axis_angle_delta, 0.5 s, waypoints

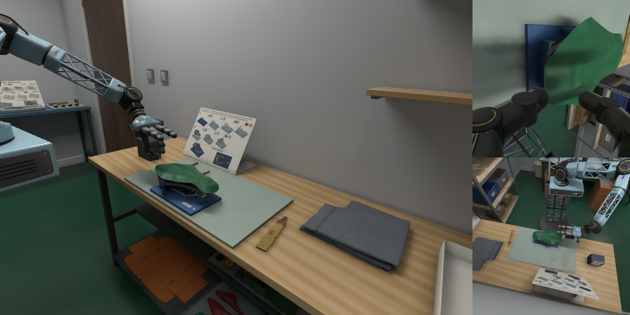R 604 76 146, -9 -66 -75, -10 -74 66, 34, tips 0 -15 176, 30 125 157, 0 42 178, -30 124 157. Base. Camera -36 -726 514, 79 50 -36, 55 -84 4

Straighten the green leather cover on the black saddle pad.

position: 3.2 -7.4 2.9; rotation: 0.36 -0.15 -0.92 32.8; gripper: 3.4; thumb: 0.0 0.0 0.0; index: 0.0 0.0 0.0; middle: 0.0 0.0 0.0; ring: 0.0 0.0 0.0
base: 0.0 0.0 0.0
